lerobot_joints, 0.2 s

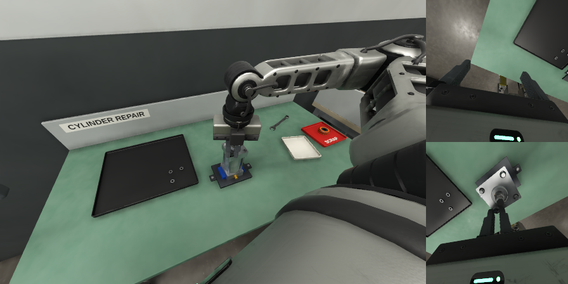R joints 106 69 -105 135 -86 86 -80, 308 -241 157, 0 0 -100, -57 -82 0, 12. L joints -32 133 36 112 123 -75 42, 395 257 253, 0 0 -100, 0 -100 0, 110. Torso joints 451. Base. Head -33 45. Camera 108 -44 477, 59 -39 -71, -54 -84 0
{"right_j1.pos": 105.9, "right_j2.pos": 69.3, "right_j3.pos": -104.8, "right_j4.pos": 135.3, "right_j5.pos": -85.9, "right_j6.pos": 86.2, "right_j7.pos": -80.4, "right_grip.pos": 11, "left_j1.pos": -31.6, "left_j2.pos": 133.0, "left_j3.pos": 36.3, "left_j4.pos": 111.5, "left_j5.pos": 122.7, "left_j6.pos": -74.8, "left_j7.pos": 41.9, "left_grip.pos": 100, "t1.pos": 450.9, "forward.pos": 0.0, "left.pos": 0.0, "turn_left.pos": 0.0, "pan.pos": -33.0, "tilt.pos": 44.9}

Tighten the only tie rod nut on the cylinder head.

{"right_j1.pos": 105.4, "right_j2.pos": 68.8, "right_j3.pos": -104.4, "right_j4.pos": 134.9, "right_j5.pos": -86.0, "right_j6.pos": 86.1, "right_j7.pos": -52.3, "right_grip.pos": 0, "left_j1.pos": -31.6, "left_j2.pos": 133.0, "left_j3.pos": 36.3, "left_j4.pos": 111.5, "left_j5.pos": 122.7, "left_j6.pos": -74.7, "left_j7.pos": 41.9, "left_grip.pos": 100, "t1.pos": 451.2, "forward.pos": 0.0, "left.pos": 0.0, "turn_left.pos": 0.0, "pan.pos": -32.9, "tilt.pos": 44.9}
